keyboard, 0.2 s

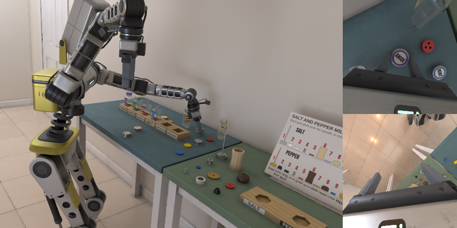R -111 203 904, 0 100 0, 0 0 100, 110. L 223 609 1616, 37 93 1, 2 0 -100, 45. Base. Camera 644, 3 32 95, 100 -10 0

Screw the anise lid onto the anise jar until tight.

L> a15 r39 w11 k2 q5 j1 x10
